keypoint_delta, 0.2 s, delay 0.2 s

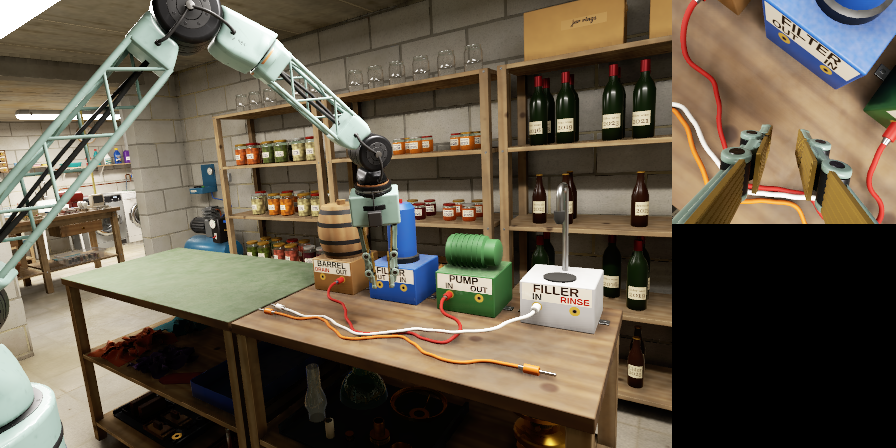R 94 344 1110, 5 98 19, 99 -2 -13, 32. Base. Camera 1263, -1 17 99, 100 8 0

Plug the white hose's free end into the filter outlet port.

R414503546487499491488500509 B500500500
